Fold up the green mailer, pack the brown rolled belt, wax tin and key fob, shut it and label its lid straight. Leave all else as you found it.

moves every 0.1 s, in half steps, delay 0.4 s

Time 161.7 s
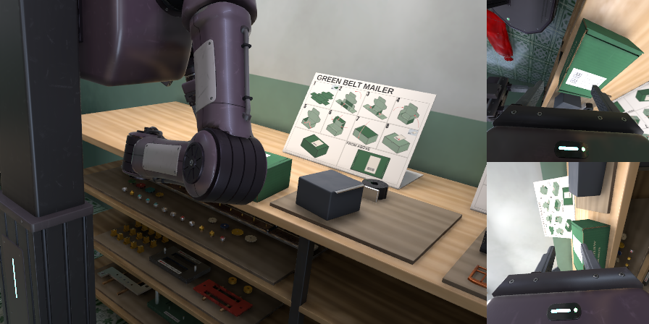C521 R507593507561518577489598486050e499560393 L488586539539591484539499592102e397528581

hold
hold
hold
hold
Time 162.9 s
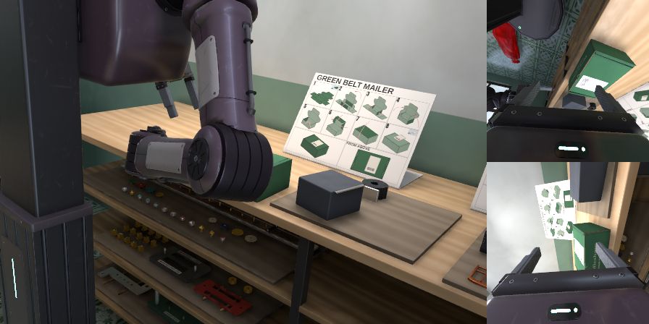C521 R508592505561518577489598486110e500558390 L472578535539591483540500592110e380520580

hold
hold
hold
hold
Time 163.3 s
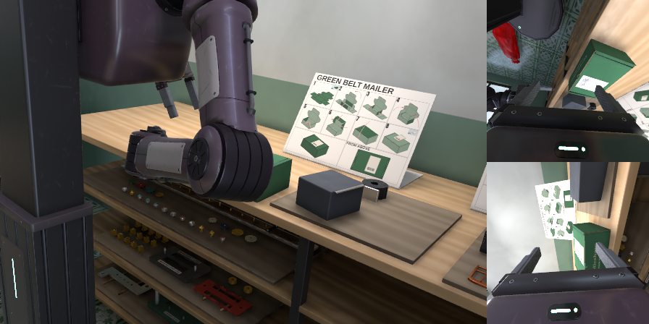C521 R508592505561517577489598486110e500558390 L472578535539591483540500592110e380520580

hold
hold
hold
hold
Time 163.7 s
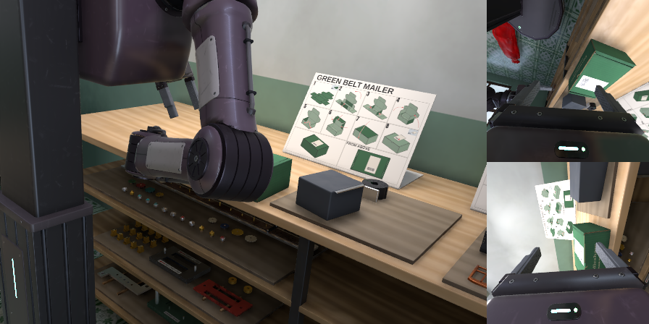C521 R508592505561518577489598486110e500558390 L472578535539591483540500592110e380520580

done
